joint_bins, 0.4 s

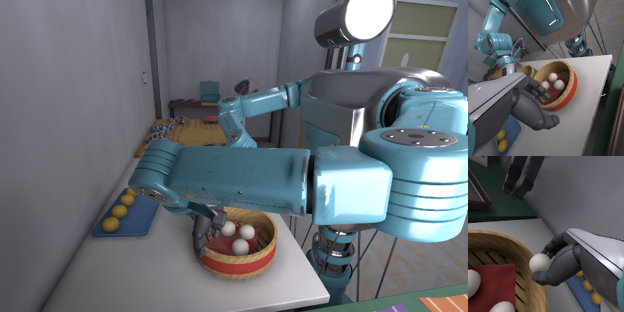R joints 83 12 -99 102 29 -72 83, 487 59 896, 12 4 -99, 93 35 13, 40, tips 16 19 125, 21 74 126, 4 73 125. L joints 92 45 -92 76 125 -84 -93, 486 230 948, 0 0 -100, 50 87 0, 40, tips 15 -20 124, 21 -75 125, 4 -75 125. Torso joints 304. Base. Camera 510 601 1274, -18 -92 -36, -98 18 3

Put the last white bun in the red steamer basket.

108 115 118 127 104 118 144 67 128 128 128 128 128 128 128 128 128 128 128 128 128 128 128 128 107 128 128 128 128 128 128 128 128 128 128 128 128 128
